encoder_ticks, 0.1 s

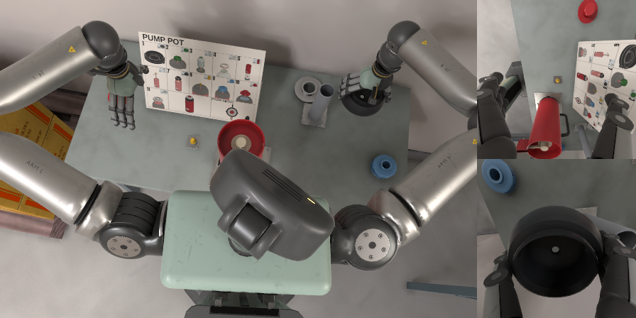R joints 113 52 -121 93 -76 14 49, 552 -365 215, 1 1 -100, 16 99 1, 126, tips 0 -78 143, 23 69 146, 0 73 145, -23 69 146. L joints 146 54 -135 120 -78 27 -46, 447 325 334, 1 0 -100, 98 -22 1, 126, tips 0 87 137, 23 -86 139, 0 -86 139, -23 -86 139. Torso joints 726. Base. Camera 0 15 1225, 30 1 -95, 5 -100 0
3337,2637,672,3110,1183,2202,2603,126,0,-78,143,23,69,146,0,73,145,-23,69,146,3710,2664,510,3413,1161,2352,1521,126,0,87,137,23,-86,139,0,-86,139,-23,-86,139,726,0,0,2048

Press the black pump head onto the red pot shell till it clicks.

3398,2624,653,3213,1185,2226,2708,118,0,-36,152,23,44,150,0,45,150,-23,49,150,3711,2665,510,3414,1161,2352,1521,126,0,87,137,23,-87,139,0,-86,139,-23,-87,139,726,0,0,2048
